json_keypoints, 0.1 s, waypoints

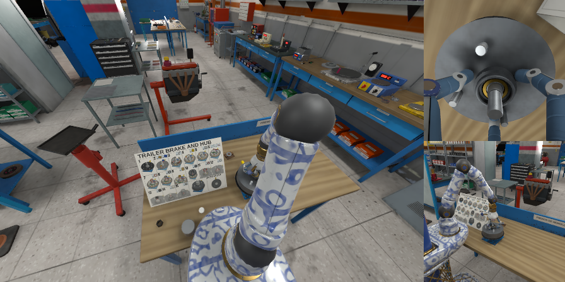R 348 -201 946, 0 0 -100, 100 -1 0, 68, tips 0 -42 146, 36 21 146, -36 21 146. Base. Head -15 46. Camera 18 130 1616, 67 -18 -72, -26 -97 0
{"arm": {"points": [348.5, -200.3, 1066.3, 304.1, -200.1, 946.5, 392.0, -200.9, 946.2], "thumb": [0.0, -42.1, 146.0], "index": [36.2, 21.1, 146.3], "middle": [-36.2, 20.8, 146.1]}, "base": [0.0, 0.0, 0.000], "head": [-0.260, 0.799]}

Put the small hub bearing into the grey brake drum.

{"arm": {"points": [348.6, -200.3, 1090.4, 303.9, -200.2, 970.6, 392.4, -201.0, 970.3], "thumb": [0.0, -42.9, 146.0], "index": [36.5, 21.2, 146.3], "middle": [-35.8, 20.1, 146.1]}, "base": [-0.2, 0.7, 0.000], "head": [-0.249, 0.799]}
